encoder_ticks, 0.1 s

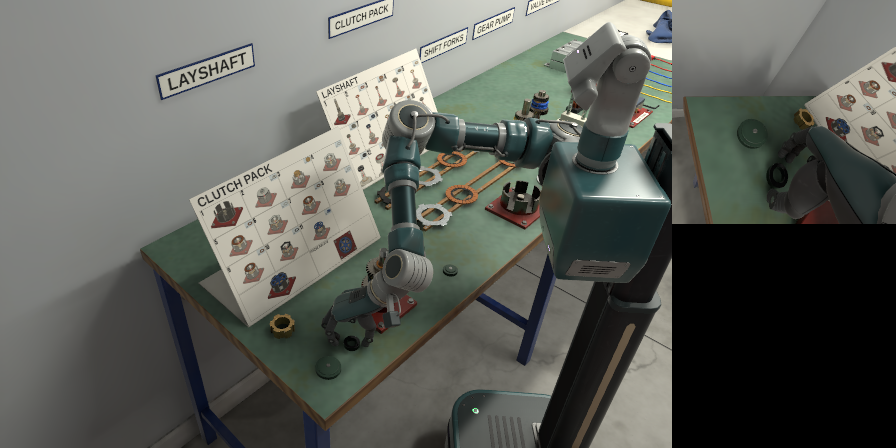R joints 100 -3 -114 96 -119 76 -67, 494 172 14, 0 0 -100, 100 -7 0, 46, tips 15 16 124, 24 77 125, 6 77 125, -10 40 66, -21 39 60. Torso joints 649. Base. Camera 437 936 930, 8 -78 -62, -100 -10 -1
3189,2013,757,3145,689,2911,1283,46,15,16,124,24,77,125,6,77,125,-10,40,66,-21,39,60,649,0,0,2048

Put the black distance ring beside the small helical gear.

3182,2013,757,3142,686,2911,1281,40,15,22,124,23,74,125,6,74,125,-10,40,64,-21,39,58,648,0,0,2048
